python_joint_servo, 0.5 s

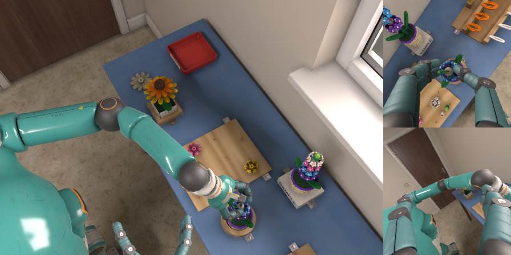R joints 25 59 52 136 -50 67 -76, 311 -222 1218, 35 93 -7, 83 -35 -43, 126, tips 0 -75 146, 12 74 147, -12 74 147. L joints 108 8 -63 68 -121 74 -71, 549 -234 958, 42 -33 -84, -84 -49 -22, 23, tips 0 21 146, 12 -19 146, -12 -20 147. Torso joints 431. Base. Camera 304 -453 2014, 22 42 -88, 83 -55 -5
right.servo_j([0.432, 1.021, 0.905, 2.369, -0.874, 1.173, -1.323])
right.gripper.move(0.126)
right.move_thumb(0.000, -0.075, 0.146)
right.move_index(0.012, 0.074, 0.147)
right.move_middle(-0.012, 0.074, 0.147)
left.servo_j([1.879, 0.147, -1.102, 1.193, -2.117, 1.298, -1.235])
left.gripper.move(0.023)
left.move_thumb(0.000, 0.021, 0.146)
left.move_index(0.012, -0.019, 0.146)
left.move_middle(-0.012, -0.020, 0.147)
torso.move(0.431)
base.move(0.000, 0.000, 0.000)

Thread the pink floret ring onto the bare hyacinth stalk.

right.servo_j([0.432, 1.022, 0.904, 2.370, -0.875, 1.171, -1.322])
left.servo_j([1.873, 0.189, -1.098, 1.262, -2.113, 1.322, -1.211])
left.gripper.move(0.045)
left.move_thumb(0.000, 0.033, 0.146)
left.move_index(0.012, -0.032, 0.146)
left.move_middle(-0.012, -0.032, 0.147)
